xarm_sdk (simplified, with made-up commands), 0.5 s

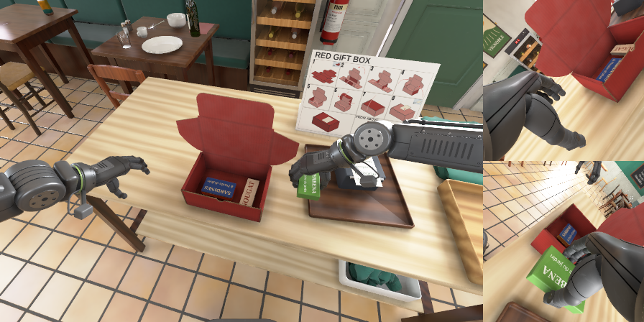R 455 -172 926, 0 -1 -100, 19 98 -1, 50, tips 13 5 104, 18 67 105, 3 67 105, -10 67 102, -22 67 92. L 452 272 941, 20 -13 -97, -80 55 -24, 66, tips 13 0 104, 17 -78 105, 4 -79 105, -10 -79 102, -23 -80 90. Base. Head 0 50. Camera 129 0 1418, 64 0 -77, 0 -100 0
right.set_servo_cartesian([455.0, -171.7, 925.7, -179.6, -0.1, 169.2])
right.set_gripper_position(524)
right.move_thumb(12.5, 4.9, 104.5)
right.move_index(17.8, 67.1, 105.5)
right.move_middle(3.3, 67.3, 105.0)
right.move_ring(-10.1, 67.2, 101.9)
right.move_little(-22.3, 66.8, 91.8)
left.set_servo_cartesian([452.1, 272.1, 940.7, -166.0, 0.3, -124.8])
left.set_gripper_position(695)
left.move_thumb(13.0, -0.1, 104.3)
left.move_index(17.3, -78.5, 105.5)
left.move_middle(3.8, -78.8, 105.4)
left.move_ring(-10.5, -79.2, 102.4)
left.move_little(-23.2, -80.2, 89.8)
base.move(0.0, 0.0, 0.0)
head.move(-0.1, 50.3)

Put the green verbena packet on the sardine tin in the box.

right.set_servo_cartesian([499.4, -4.8, 922.1, -180.1, -0.2, 165.9])
right.set_gripper_position(366)
right.move_thumb(12.0, 23.6, 102.7)
right.move_index(16.9, 58.1, 104.5)
right.move_middle(3.5, 61.9, 104.2)
right.move_ring(-9.9, 64.5, 101.5)
right.move_little(-22.8, 66.1, 92.0)
left.set_servo_cartesian([453.0, 272.5, 940.2, -166.0, 0.3, -124.8])
left.set_gripper_position(698)
left.move_thumb(12.8, -0.8, 104.5)
left.move_middle(3.8, -79.0, 105.4)
left.move_ring(-10.5, -79.3, 102.3)
left.move_little(-23.1, -79.5, 90.2)
base.move(0.0, -0.1, 0.0)
